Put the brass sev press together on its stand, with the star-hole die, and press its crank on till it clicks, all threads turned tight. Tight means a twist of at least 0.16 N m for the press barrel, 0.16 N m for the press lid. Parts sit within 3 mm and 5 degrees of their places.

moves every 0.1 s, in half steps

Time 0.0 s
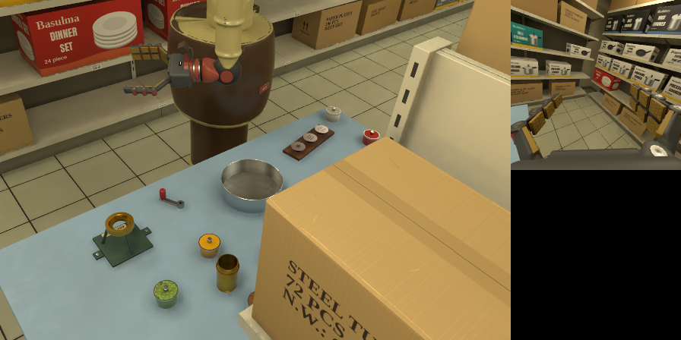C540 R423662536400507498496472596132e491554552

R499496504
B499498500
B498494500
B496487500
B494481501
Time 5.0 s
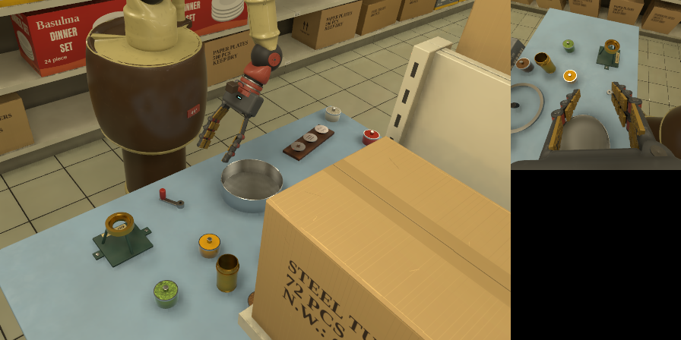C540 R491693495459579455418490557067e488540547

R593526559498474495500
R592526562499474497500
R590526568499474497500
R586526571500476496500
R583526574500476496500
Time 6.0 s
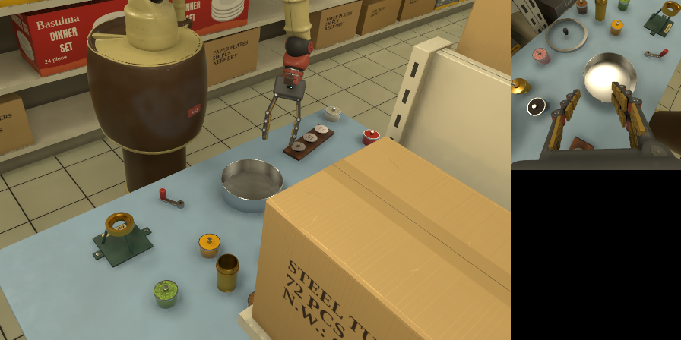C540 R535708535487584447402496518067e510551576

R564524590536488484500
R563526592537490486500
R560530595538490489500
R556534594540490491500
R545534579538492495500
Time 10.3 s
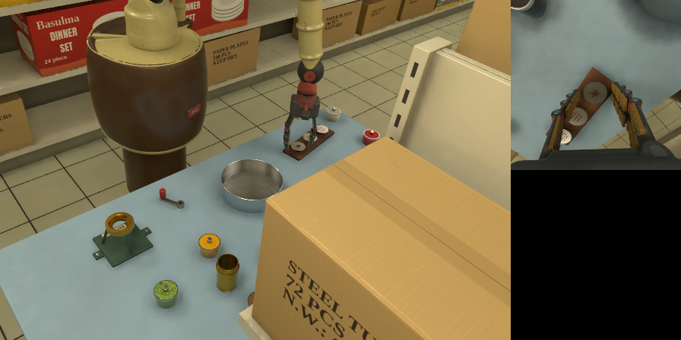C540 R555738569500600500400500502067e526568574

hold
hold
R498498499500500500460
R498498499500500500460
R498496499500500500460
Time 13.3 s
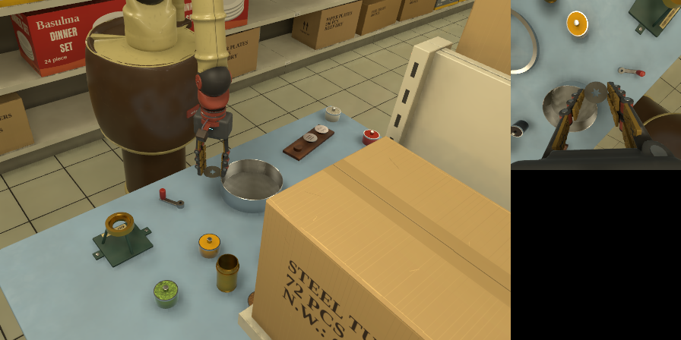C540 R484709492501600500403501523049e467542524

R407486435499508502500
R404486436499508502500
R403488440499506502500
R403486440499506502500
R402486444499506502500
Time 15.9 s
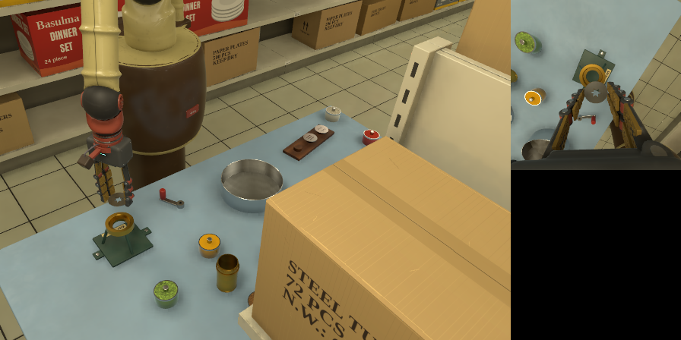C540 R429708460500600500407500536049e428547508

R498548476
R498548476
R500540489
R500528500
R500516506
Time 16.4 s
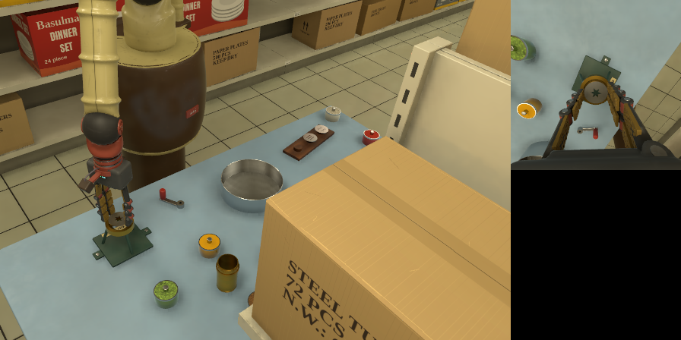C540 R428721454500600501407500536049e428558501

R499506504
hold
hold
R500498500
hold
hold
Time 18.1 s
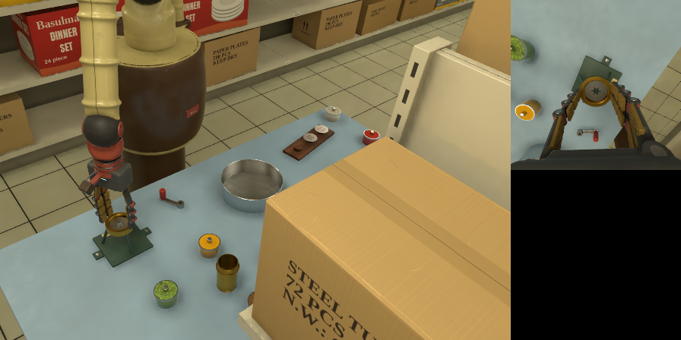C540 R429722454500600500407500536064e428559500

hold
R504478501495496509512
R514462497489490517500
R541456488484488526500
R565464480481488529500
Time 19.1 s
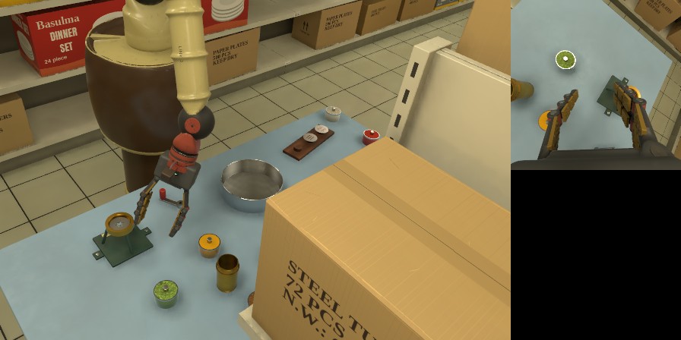C540 R459713442467589469407473524076e459559510

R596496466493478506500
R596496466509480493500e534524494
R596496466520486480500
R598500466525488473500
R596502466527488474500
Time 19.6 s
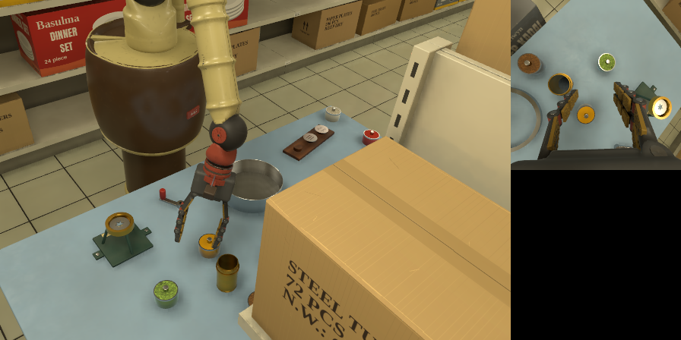C540 R484713432481595477402482507076e469564508

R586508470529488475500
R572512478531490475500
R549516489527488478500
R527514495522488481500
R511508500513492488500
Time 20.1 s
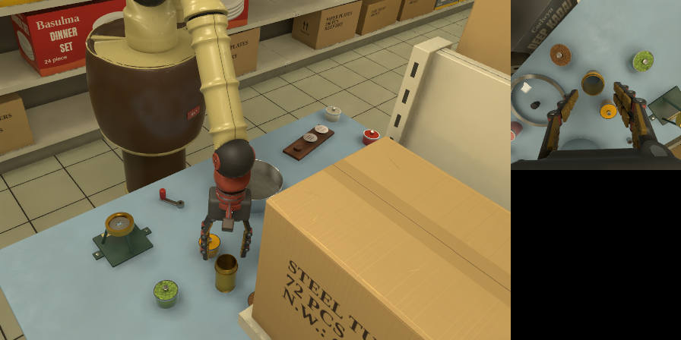C540 R499717428498600499400498495076e469575499

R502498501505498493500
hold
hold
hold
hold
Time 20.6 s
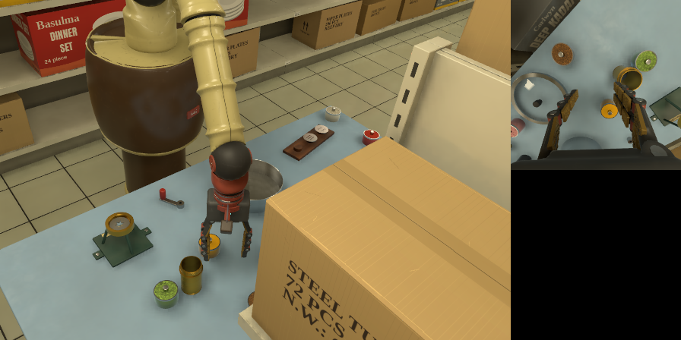C540 R499717428500600500400500495076e468576498

hold
R475496497
R450496490
R432496483
R426496481
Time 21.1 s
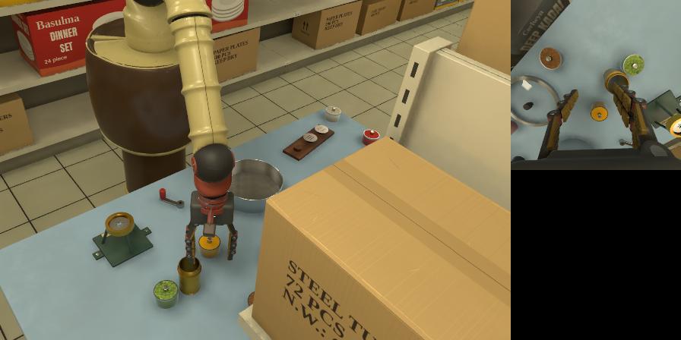C540 R488718425500600500400500495076e463575497

R439496486
R459496491
R482496497
hold
R499496504
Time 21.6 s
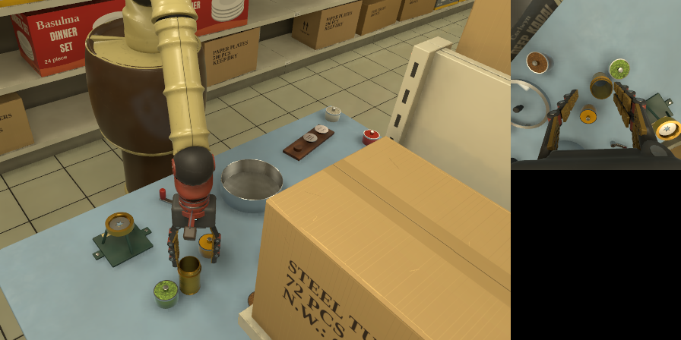C540 R481718422500600500400500495076e458575495

hold
hold
hold
hold
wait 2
R489506502
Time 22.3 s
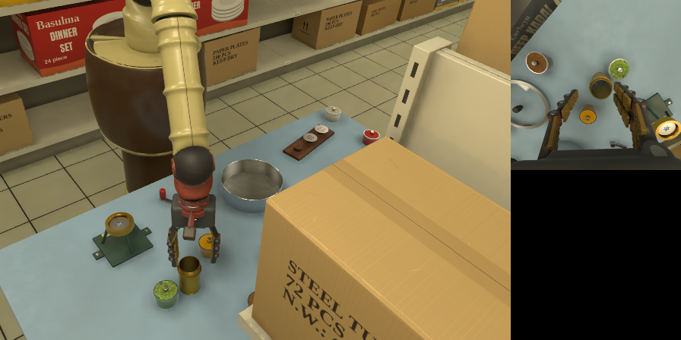C540 R481718422500600500400500495076e458575495

R478518502
R478530502
R489534502
R499530504
R500524504
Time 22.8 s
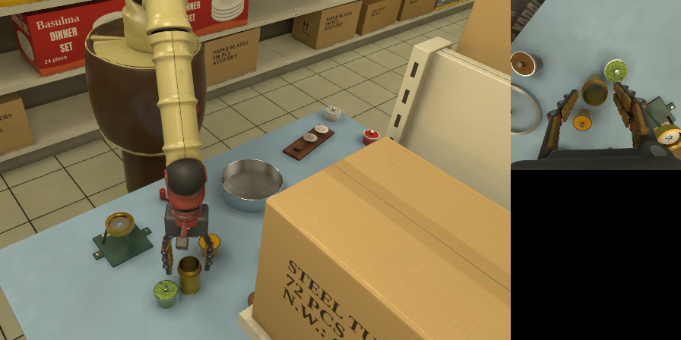C540 R477726422500600500400500495076e456581493

R501512503
R499506504
hold
hold
hold
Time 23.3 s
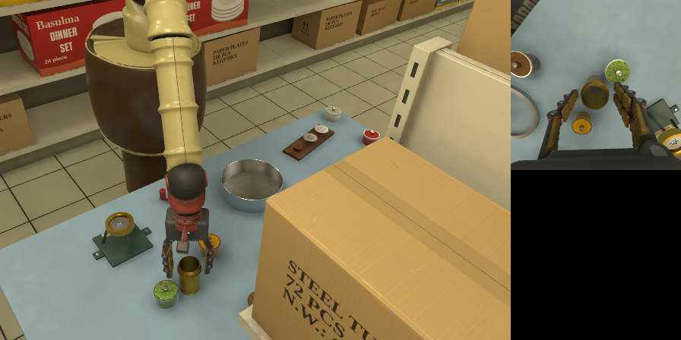C540 R477728422500600500400500495076e457582492

R501496503500500500460
R501496503500500500460
R499496504500500500460
R499496504
R499496504500500500460
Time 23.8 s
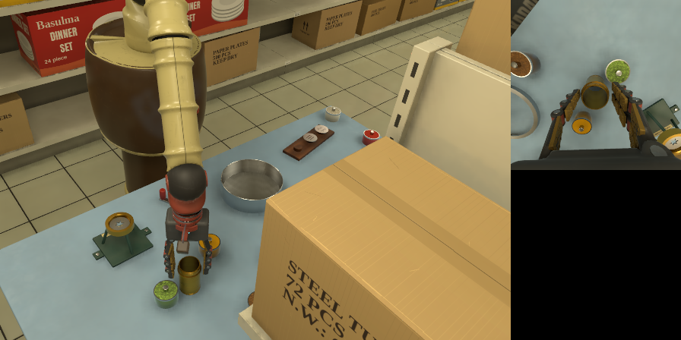C540 R477728422500600500400500495064e457583492

R499496502500500500460
R499496504500500500460
R499496504498500499490
R499496504498500499490
R499496504500500500490
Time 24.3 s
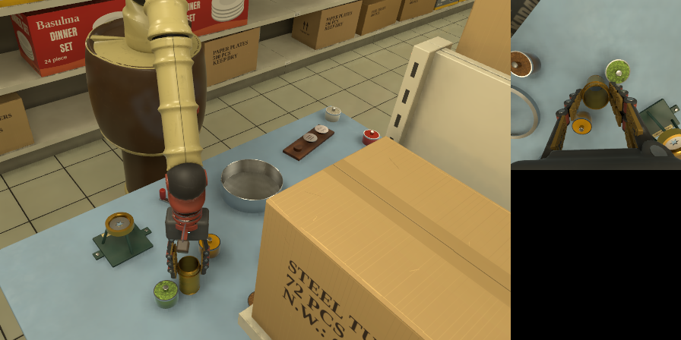C540 R477728422500600500400500495056e457582492

R499494502
R499478502
R499454502500502500500
R499426502498506499500
R495408507500508500500
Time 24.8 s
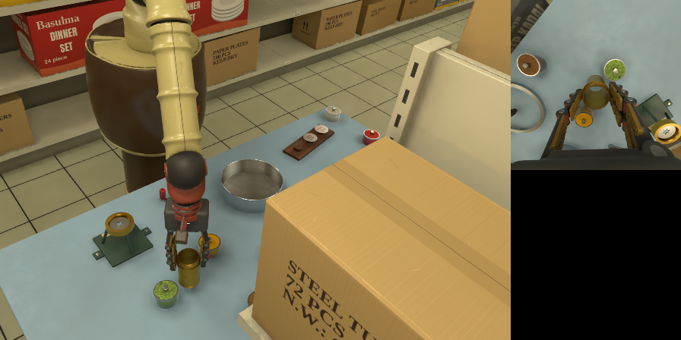C540 R477718422500600500400500498056e456576494

R481402516500508500500
R463406524500508500500
R442424540502510501500
R425442551502510501500
R417462556502510501500
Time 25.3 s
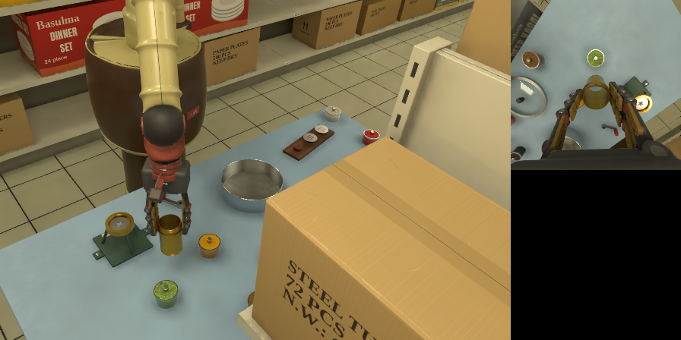C540 R464699431500600499400500506056e448557504

R412476559502510501500
R411490560502510501500
R411494560500510500500
R410498562502508501500
R413500561501508503500
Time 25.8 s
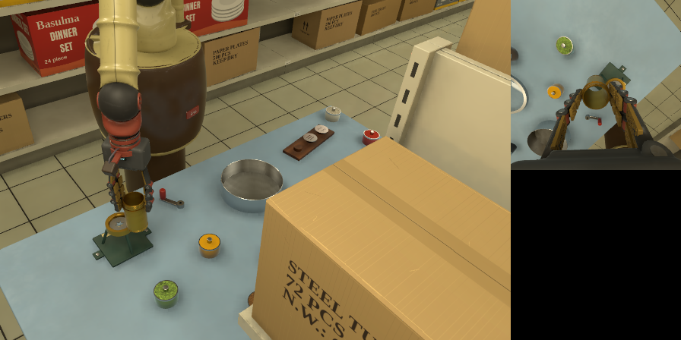C540 R440698446501600500401501514056e435547511

R425506553501510503500
R439510543500510500500
R459516529502508501500
R477514517499506502500
R490508509
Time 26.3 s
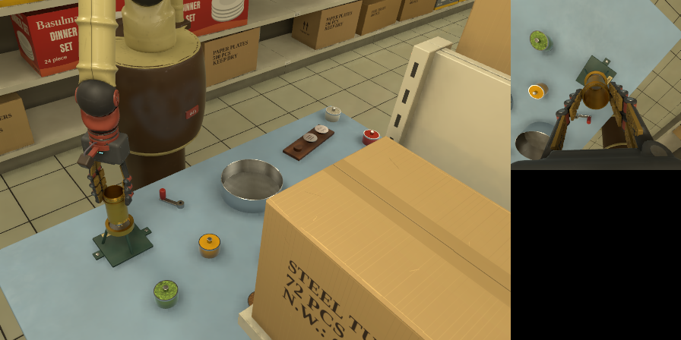C540 R428703454500600500402500521056e428546512

hold
hold
hold
R501502503
R501510503
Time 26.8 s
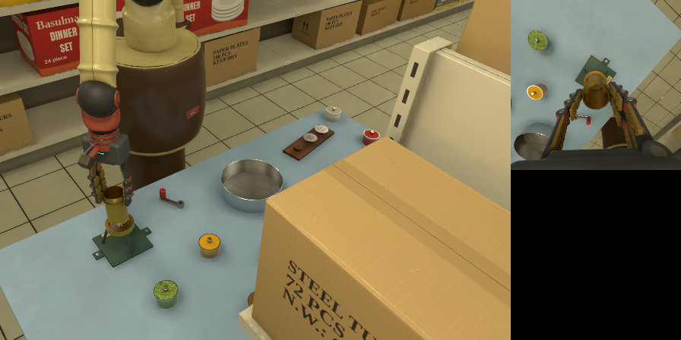C540 R428704454500600500402500522056e428546512

R501512503
R499508502
R499506504500500500500
R499506504
R499504502
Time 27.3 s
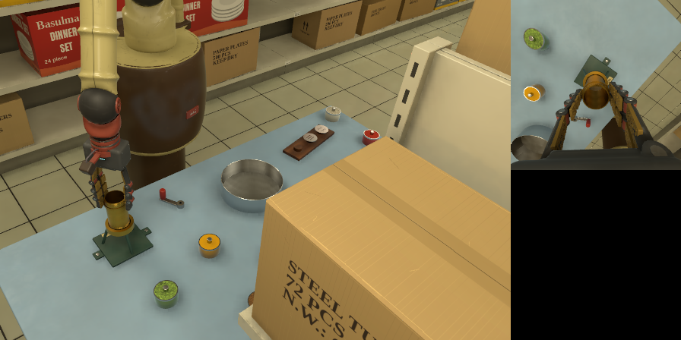C540 R429707454500600500402500522057e428549510

R499502502
R497502503
hold
hold
R499498504500514500504
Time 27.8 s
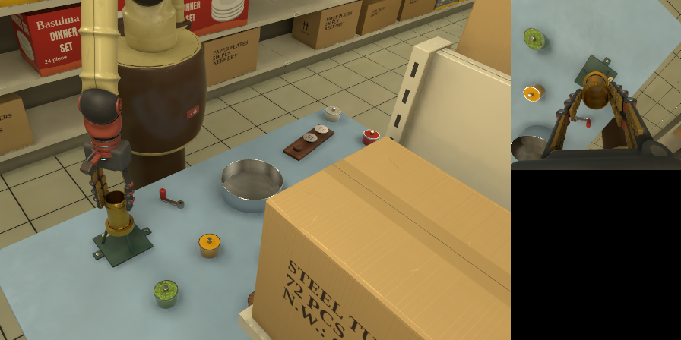C540 R429707454500600500403500522056e428549510

R499496504500534500500
R499496504500564500500e499502491
R499496504500592500500
R497496503500608500500
R497496503500612500500
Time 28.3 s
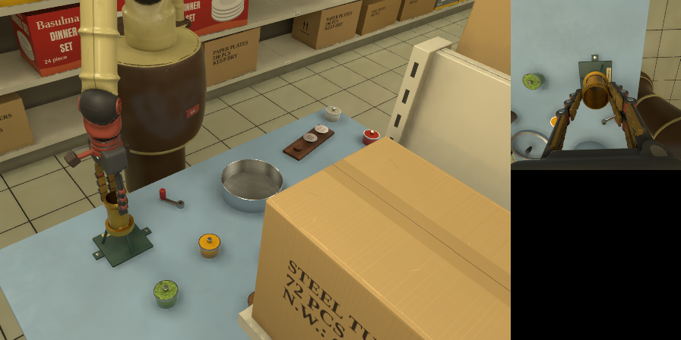C540 R429707454500600500442500581056e428549509

R497496501500612500500
R497496501498612499500
R497496501500612500500
R497496501500610500500
R497496501500610500500
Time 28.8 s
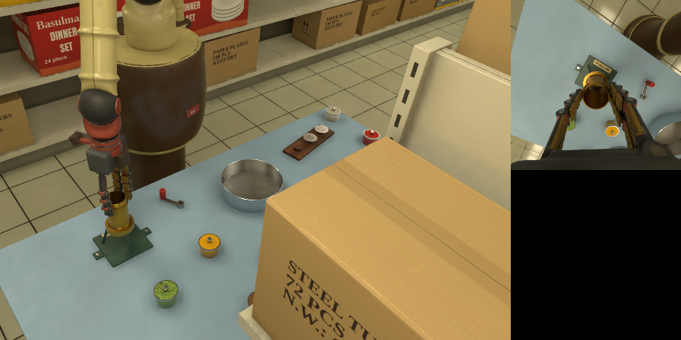C540 R429707454500600500537500593056e428549509

R497496501500612500500
R497496501500612500500
R497496501499612502500
R497496501499612502500
R497496501499612502500
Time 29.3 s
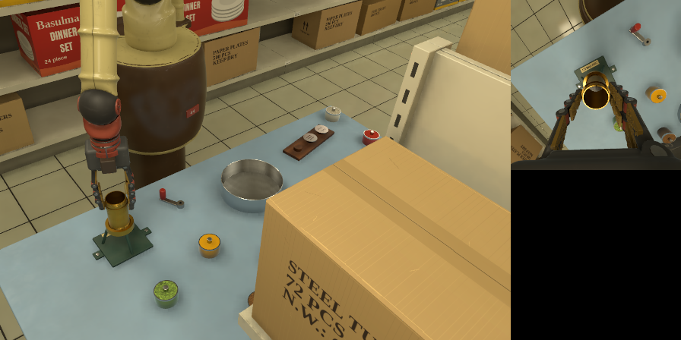C540 R429708454500600501596500527056e428549509

R497496501499612502500
R497496501499610502500
R497496503499610502500
R497496503499612502500
R497496503499612502500
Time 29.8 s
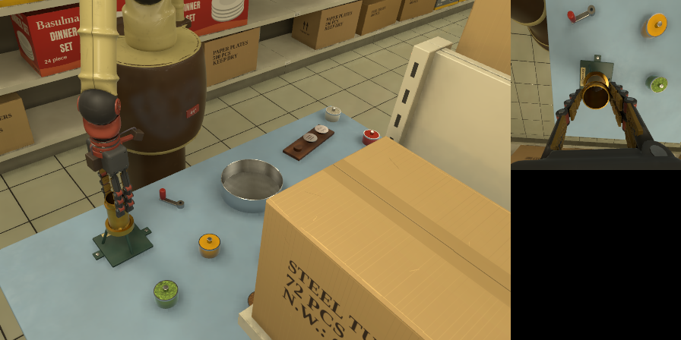C540 R429708454500600500567500426056e428549510

R497496503499612502500
R497496503499612502500
R497496503500612500500
R497496503500610500500
R497496503500610500500
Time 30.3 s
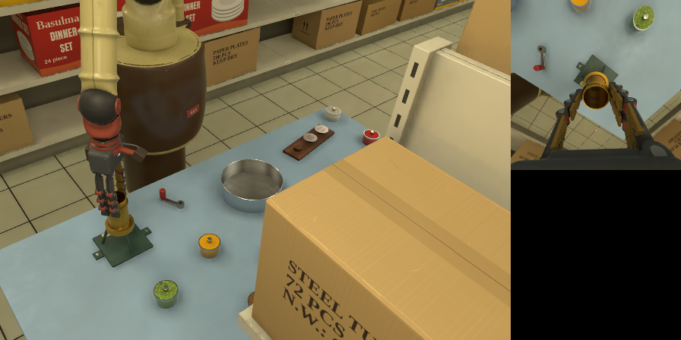C540 R429708454500600500474500404056e428549510

R497496503502612501500
R497496503502612501500
R497496503500608500500
R497498503500602500510
R497498503500578500500
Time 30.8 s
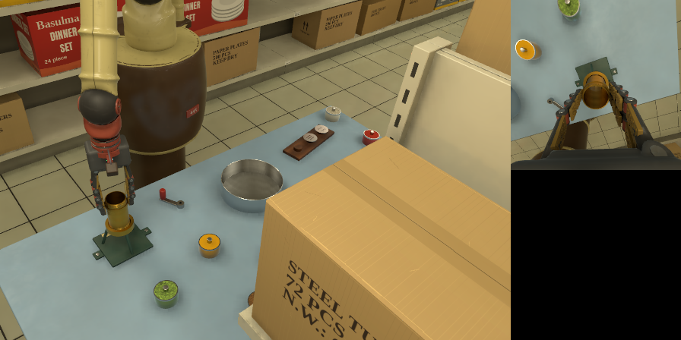C540 R429708454500600500409500459056e428550510

R497498503502548501500
R497498503500516500500
R499496502500488500500
R502496505500452500500
R502496505500420500500
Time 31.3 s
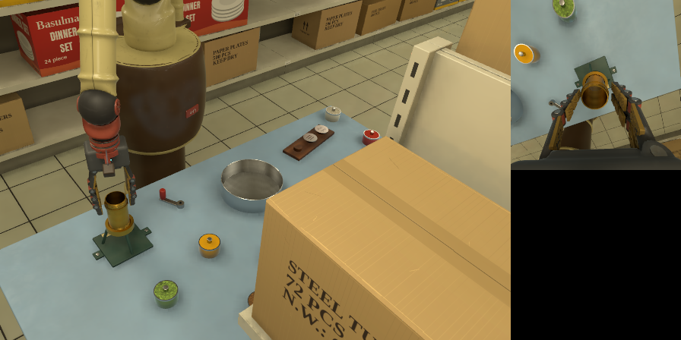C540 R428708454500600500410500457067e428550510

R500496504500400500500
R499496502500392500500
R499496502500388500500
R499496502500386500500
R499496502500386500500
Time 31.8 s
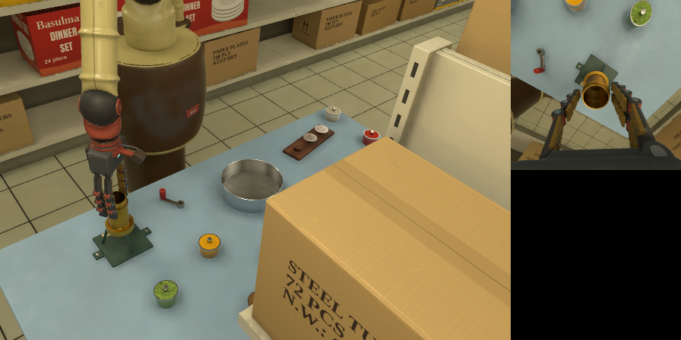C540 R428708454500600500488500401067e428550510

R499496502500388500500
R499496504501388498500
R497496501501386498500
R497496501498386499500
R499496502498386499500
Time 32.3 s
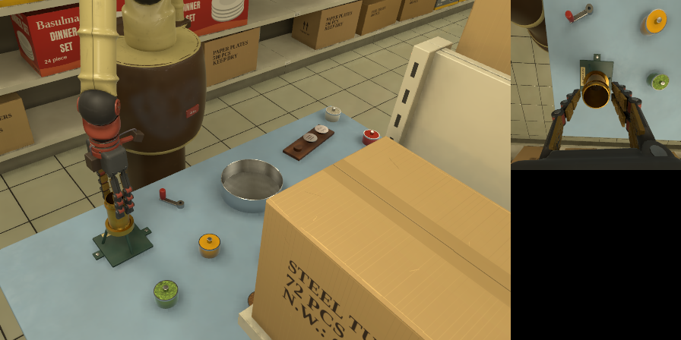C540 R428708454500600500572500431067e428550510

R500496504500388500500
R500498504500388500500
R499498504500386500500
R499496502500386500500
R499496502500388500500
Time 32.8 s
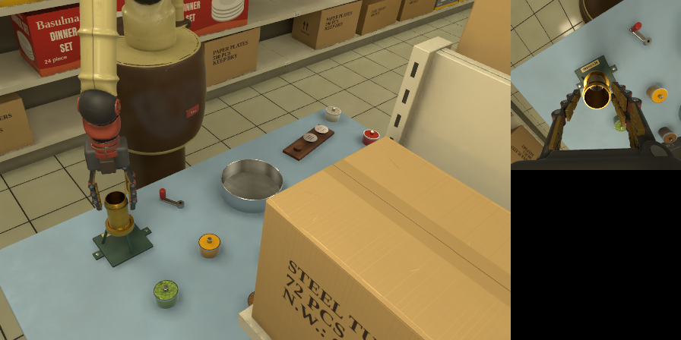C540 R428708454500600500593500536067e428550511

R500496504500388500500
R500498504500386500500
R499496502498386499500
R499496502498388499500
R499496504500388500500
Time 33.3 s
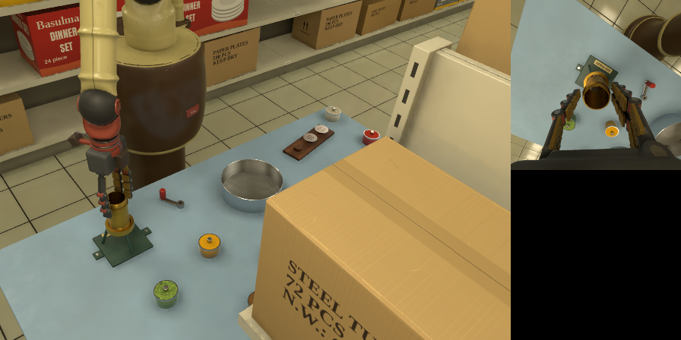C540 R428708454500600500517500599067e428550511

R500498504500386500500
R501496503500386500500
R499496502500386500500
R499496502500388500500
R499498504500390500500
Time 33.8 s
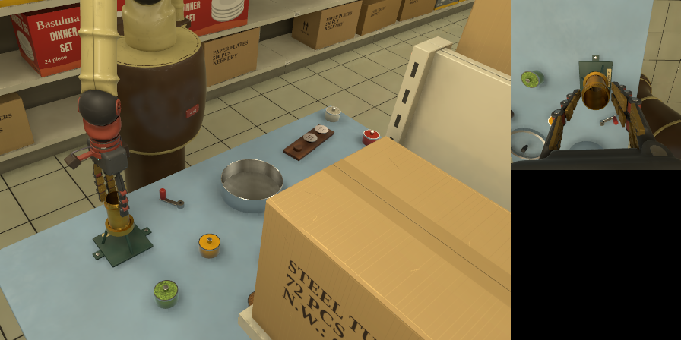C540 R428708454500600500424500565067e428551511

R499496504498396499485
R499496504498422499500
R500496504500452500500
R501496503500476500500
hold
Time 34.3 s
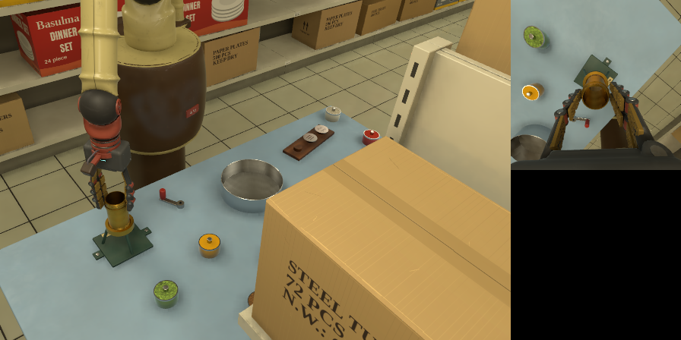C540 R429708454500600500402500519058e428550511

hold
hold
hold
R497496503500502500493
hold
hold
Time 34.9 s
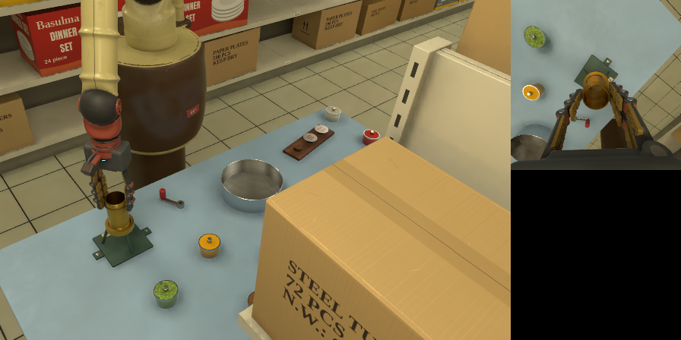C540 R429708454500600500402500519056e428550511

R497496503500510500500
R497496503500524500500
R497496503500554500500
R497496503500584500504
R497496503500604500500
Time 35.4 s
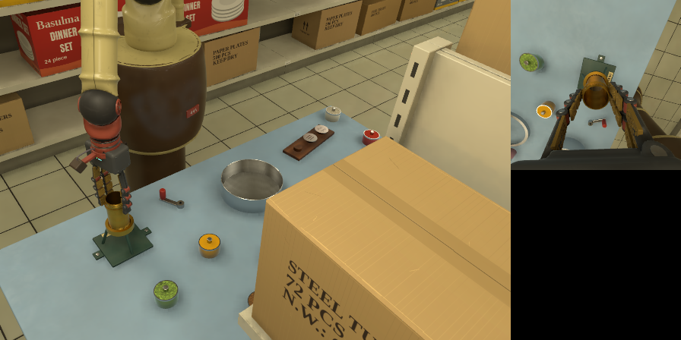C540 R429708454500600500420500560056e428550511

R497496503500612500500
R497496503500614500500
R497496503500614500500
R499496504500614500500
R499496504500614500500
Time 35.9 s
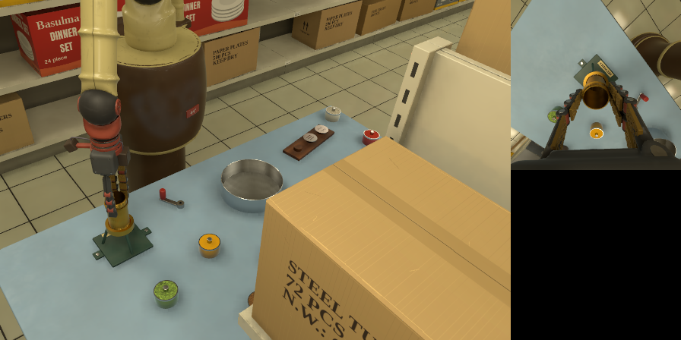C540 R429708454500600500510500599056e428551511

R499496504500614500500
R499496504500614500500
R497496501500614500500
R497496501500614500500
R497496501500614500500
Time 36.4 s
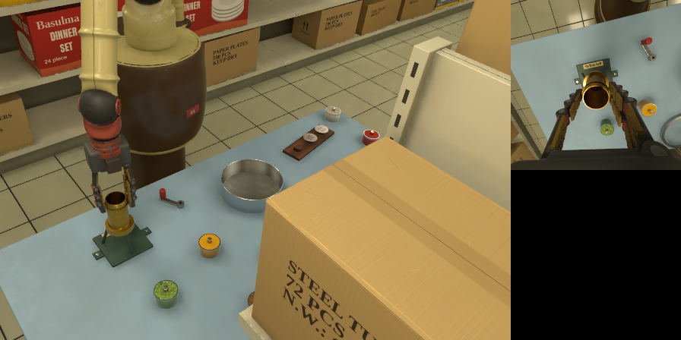C540 R429708454500600500590500543056e428551511

R497496501500614500500
R497496501500614500500
R497496501500614500500
R497496501500616500500
R497496501500616500500
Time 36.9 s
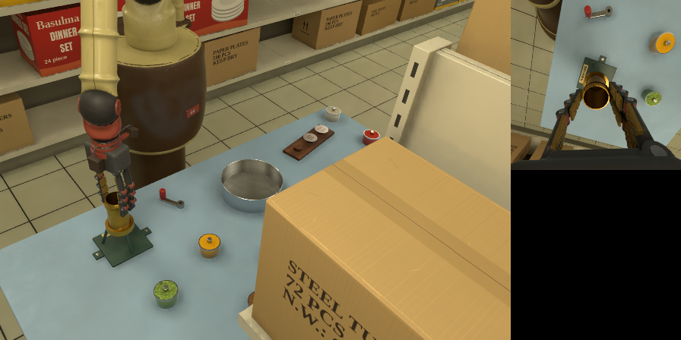C540 R429708455500600500583500444056e428551511

R497496501499614502500
R497496501499614502500
R497496501499614502500
R497496501500614500500
R497496501500614500500
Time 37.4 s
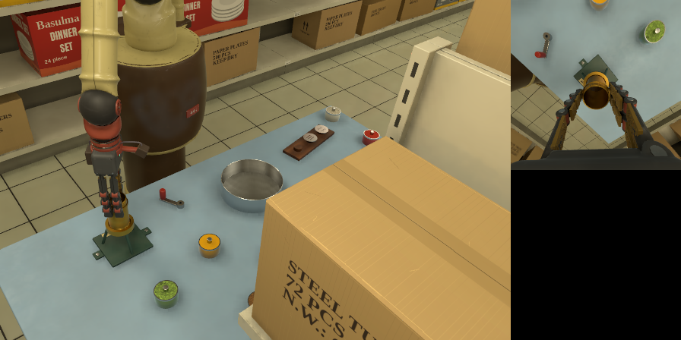C540 R429708454501600500495500400056e428551511

R497496501500614500500
R497496503502614501500
R497496503502614501500
R497496503502612501500
R497496503500604500510
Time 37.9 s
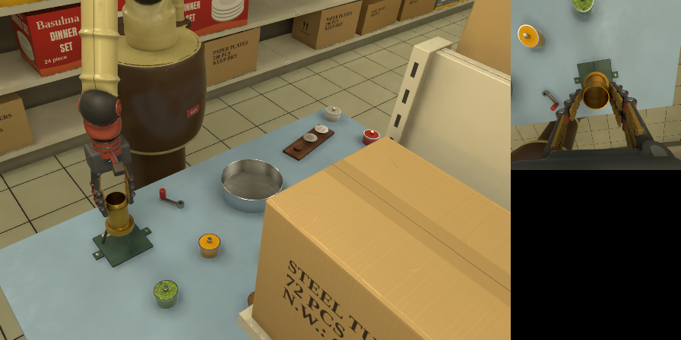C540 R429708454500600500413500452056e428551511

R497496503500578500500
R497496503500550500500
R497496503500518500500
R499496502500488500500
R501496503500450500500
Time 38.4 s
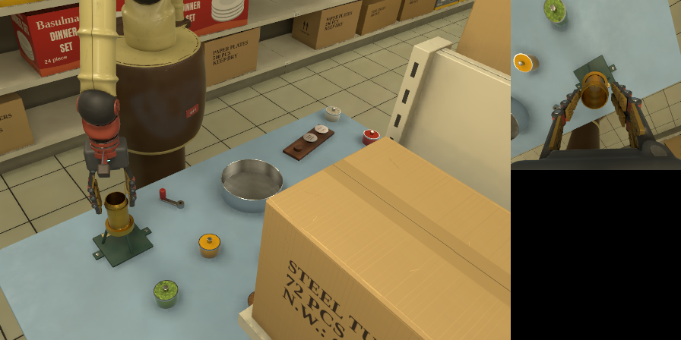C540 R428708454500600500404500471067e428551512

R501496503500420500500
R501496503500400500500
R499496502500392500500
R499496504500388500500
R499496504500386500500
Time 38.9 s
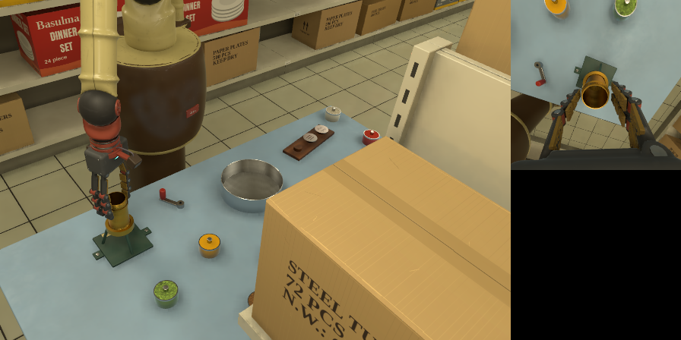C540 R428708454500600500467500406067e428551512

R499496504500386500500
R499496502500388500500
R501496503500388500500
R501498503500386500500
R499498504500386500500
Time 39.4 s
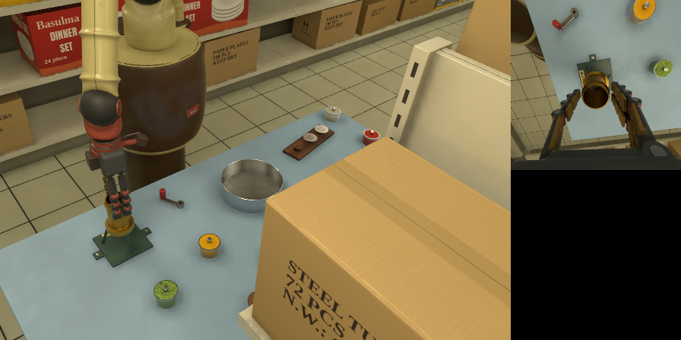C540 R429708454499600500564500423067e428551512

R499496504501386498500
R499496504501388498500
R499496502500388500500
R499496504498386499500
R499496502498386499500
